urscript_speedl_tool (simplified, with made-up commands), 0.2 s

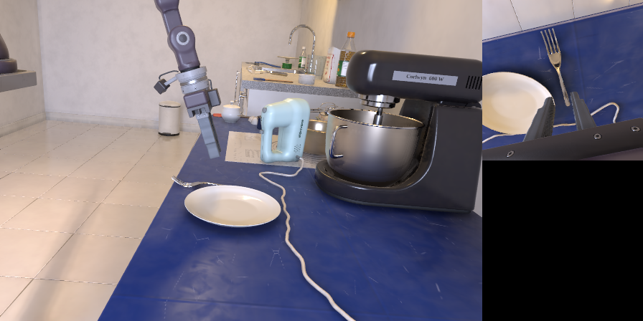R -42 239 826, 34 94 0, 0 0 100, 29. Camera 1073, 3 30 95, 100 -9 0

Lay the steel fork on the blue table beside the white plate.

speedl(in_tool([-0.001, 0.002, 0.118, 0.00, 0.00, 0.00]), a=5)
rq_move(198)
